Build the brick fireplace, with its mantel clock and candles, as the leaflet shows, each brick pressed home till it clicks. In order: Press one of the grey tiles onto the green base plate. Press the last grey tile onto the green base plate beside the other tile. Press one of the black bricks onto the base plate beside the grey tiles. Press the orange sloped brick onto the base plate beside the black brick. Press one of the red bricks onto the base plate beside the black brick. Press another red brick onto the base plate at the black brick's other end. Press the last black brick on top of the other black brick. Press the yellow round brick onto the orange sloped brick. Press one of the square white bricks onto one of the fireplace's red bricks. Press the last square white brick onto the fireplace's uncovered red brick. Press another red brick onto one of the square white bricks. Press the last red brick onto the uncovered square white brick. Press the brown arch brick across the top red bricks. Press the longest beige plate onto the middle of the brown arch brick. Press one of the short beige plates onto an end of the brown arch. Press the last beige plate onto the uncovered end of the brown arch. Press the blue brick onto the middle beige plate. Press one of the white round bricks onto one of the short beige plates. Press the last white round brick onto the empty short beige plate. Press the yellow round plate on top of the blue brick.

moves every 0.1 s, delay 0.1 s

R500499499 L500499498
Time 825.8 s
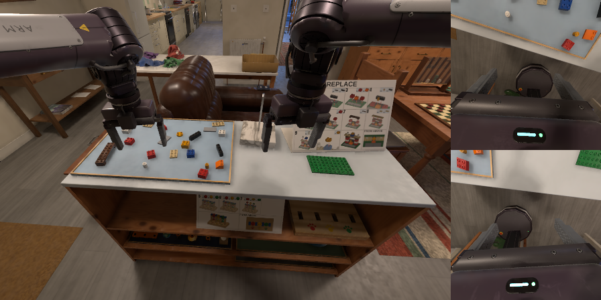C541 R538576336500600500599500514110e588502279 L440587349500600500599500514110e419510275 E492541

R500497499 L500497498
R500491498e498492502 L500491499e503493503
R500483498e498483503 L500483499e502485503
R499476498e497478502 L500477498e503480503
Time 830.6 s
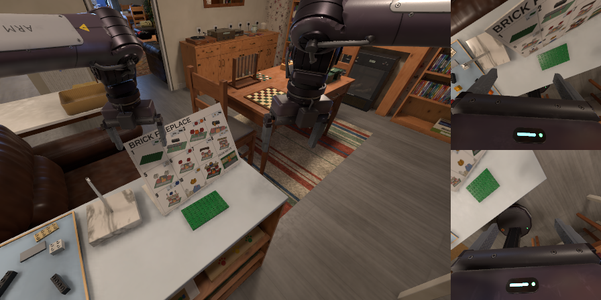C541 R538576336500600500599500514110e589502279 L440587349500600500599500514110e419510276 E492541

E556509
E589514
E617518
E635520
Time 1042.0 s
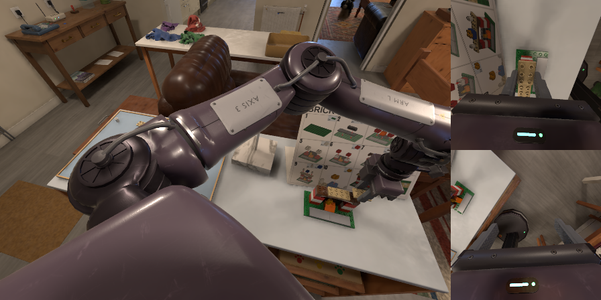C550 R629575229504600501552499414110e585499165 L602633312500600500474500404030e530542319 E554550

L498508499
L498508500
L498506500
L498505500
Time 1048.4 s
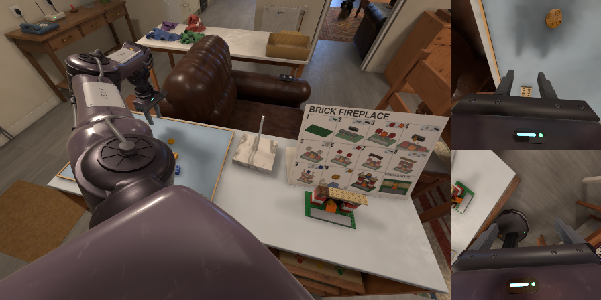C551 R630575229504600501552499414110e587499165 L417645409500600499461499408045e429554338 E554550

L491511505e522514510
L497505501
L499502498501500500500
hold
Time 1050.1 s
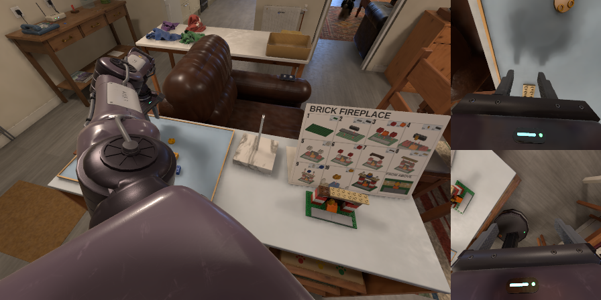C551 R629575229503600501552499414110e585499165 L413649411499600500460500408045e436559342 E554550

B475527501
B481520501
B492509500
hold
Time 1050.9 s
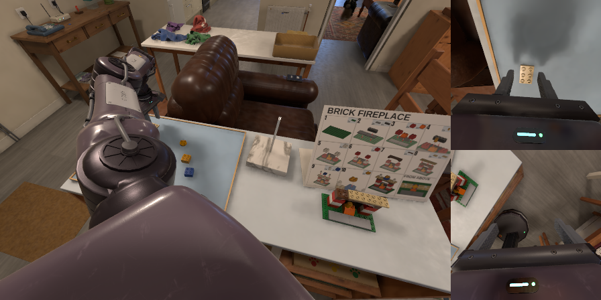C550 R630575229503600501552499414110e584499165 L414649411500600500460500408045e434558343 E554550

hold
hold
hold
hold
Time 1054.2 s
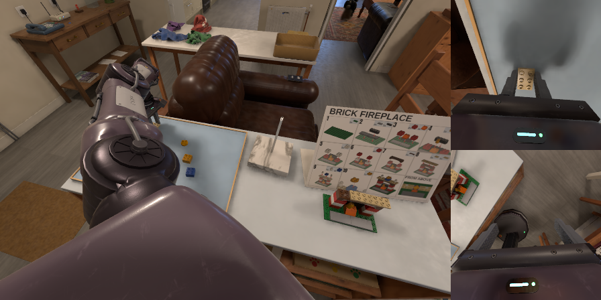C551 R630574229504600501552499414110e586499165 L414657411500600500461500408031e439562343 E554550

hold
L501497498
L506487495
L512477490
L522476483500499500500
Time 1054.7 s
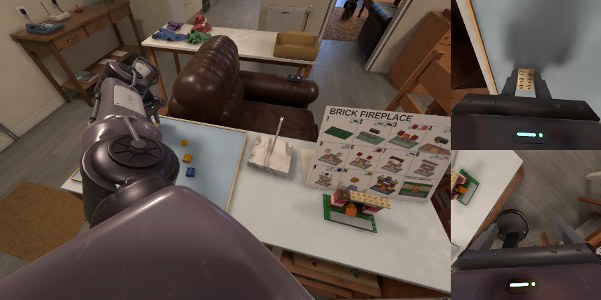C551 R630574229504600501552499414110e586499165 L415655411500600500460500408031e437560342 E554550

L531481478
L538486476500499500500
L544491473
L547494471500499499500
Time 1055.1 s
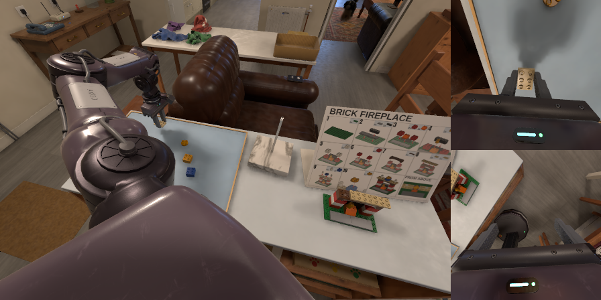C551 R630574229504600501552499414110e587499165 L428646404499600501462500408031e423552334 E554550

L547494471
L546494470499499499500e495502496
L546494470e498503499
L547495470500499500500e503503503
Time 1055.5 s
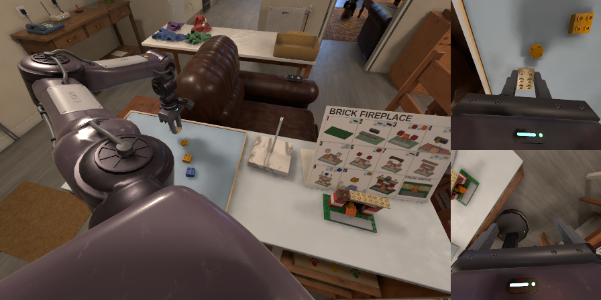C551 R630574230504600501552499414110e586499165 L448644391500600501463500407031e417551328 E554550

L547496470
L548496471
L547497471499499499500
L546498470
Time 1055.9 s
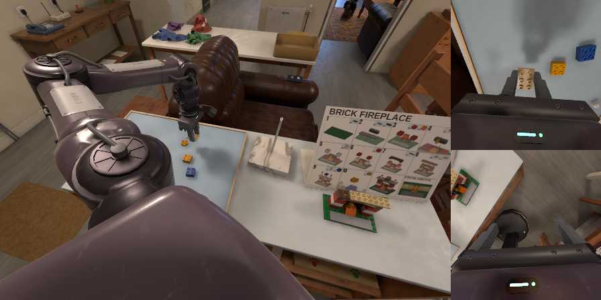C551 R630574230504600501552499414110e586499165 L469642379500600501464501407031e419552330 E554550

L546499470500499500500
L546498470500499500500
L547497470500499500500
L547495471500499500500
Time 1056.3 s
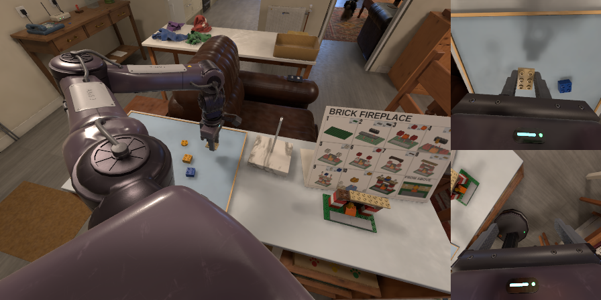C551 R629574230504600501552499414110e586499165 L490642367500600501466500406031e426553336 E554550

L547494471500499500500
L546492471499499500500
L546490471499499499500e541501517
L546489471500499499500e544495515
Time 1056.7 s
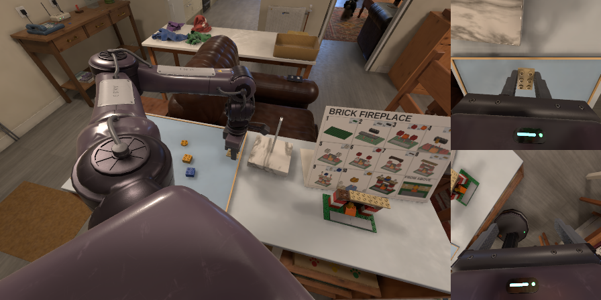C551 R629574230504600501552499414110e586499165 L511640354499600500468500405031e441555345 E554550

Re501500503 L546489472e549488512
L547490472500499500500e553481509
L548491474e555478505
L548492476500499500500e557476499
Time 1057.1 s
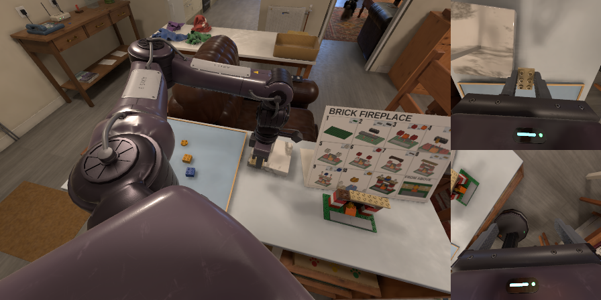C551 R629574230504600501552499414110e586499165 L532635342500600500469500405031e461550350 E554550

L548493476e558475493
L548493477500499499500e556473487
L548493478e553483484
L549493478500499500500e551494482
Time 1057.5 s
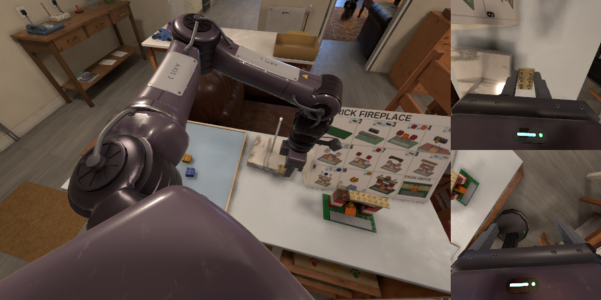C551 R629574229504600501552499414110e585499165 L553633332500600500471500404031e485539348 E554550

L549494477e552501478
L549495477500499499500e549496473
L548495477500498499500e547493468
L544497480e542499468
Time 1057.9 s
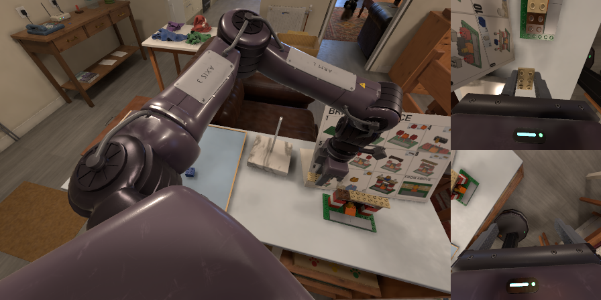C551 R629574229504600501552499414110e585499165 L576630323499600500472500404031e507536338 E554550

L536501484
L524505489
L511507495
L502506499
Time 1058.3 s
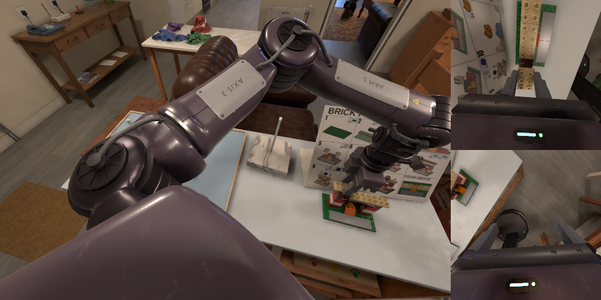C550 R629574229504600501552499414110e585499165 L592631316499600500473500404031e522537327 E554550

L499503500
hold
hold
hold
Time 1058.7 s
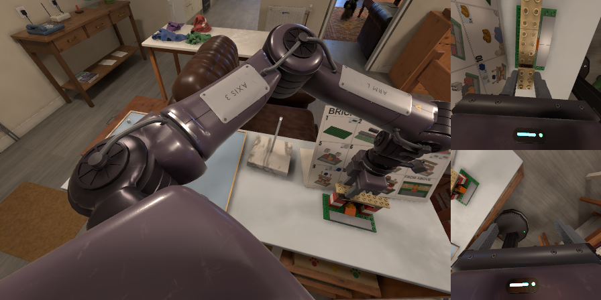C550 R629574229504600501552499414110e585499165 L593632315500600500473500404031e523538326 E554550

hold
L498499501
L497500502
L496500503
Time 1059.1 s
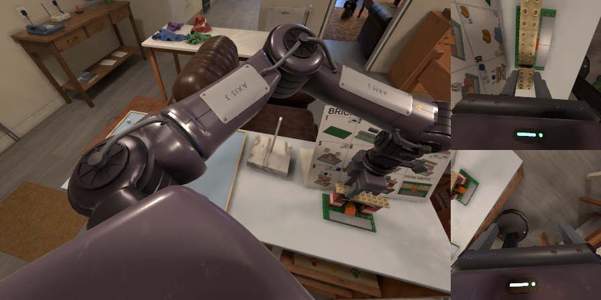C550 R629574229504600501552499414110e585499165 L593632316500600500473500404031e523538326 E554550

hold
hold
hold
L500502500
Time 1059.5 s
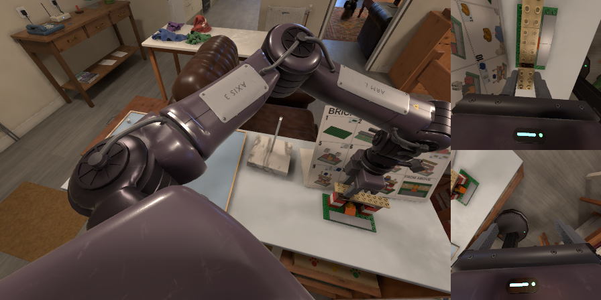C550 R629574229504600501552499414110e585499165 L593633316500600500473500404031e523538326 E554550

L500506499
L499508499
L499506500
L499504500
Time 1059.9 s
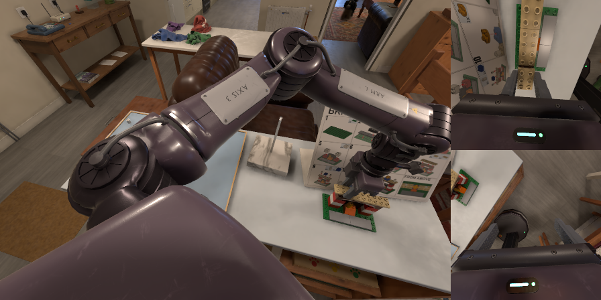C550 R629574229504600501552499414110e585499165 L593635316500600500473500404031e524540326 E554550

L498503500
L498502500
L499500500
L499500500
